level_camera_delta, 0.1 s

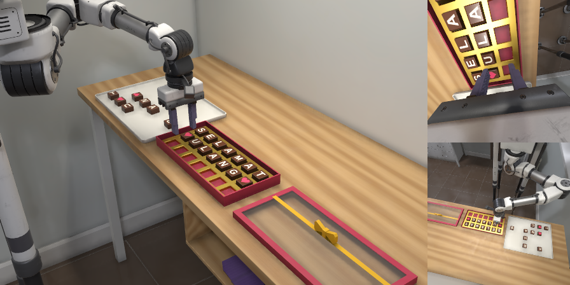R -106 637 1205, 1 100 0, -84 1 -54, 42. Base. Camera 706, -2 50 87, 100 4 0

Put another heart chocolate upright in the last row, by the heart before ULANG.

R457500556501500501500 B500500500
